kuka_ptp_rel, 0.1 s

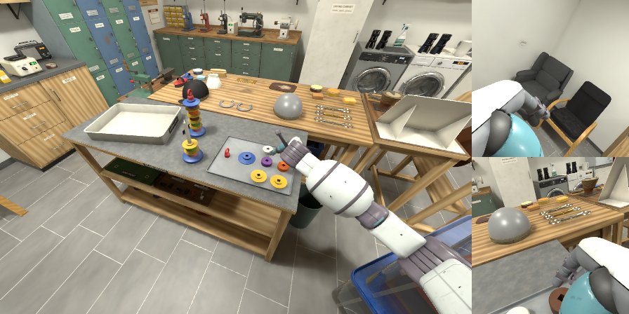R joints 45 39 -40 103 3 -72 117, 803 -249 101, 57 34 -75, 52 -86 1, 58, tips 21 5 153, 22 111 154, 8 54 93. L joints 15 136 13 135 -103 103 14, 498 492 620, 70 49 -52, 57 -82 0, 119, tips 21 14 152, 30 -130 154, 6 -130 154. Torso joints 529. Base. Head -2 45. Camera 158 -3 688, 71 -3 -70, -4 -100 0

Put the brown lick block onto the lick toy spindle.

R: PTP_REL {A1 -0.75, A2 0.66, A3 0.78, A4 -0.19, A5 -0.67, A6 -0.70, A7 1.33}
R: GRIP(57.4)
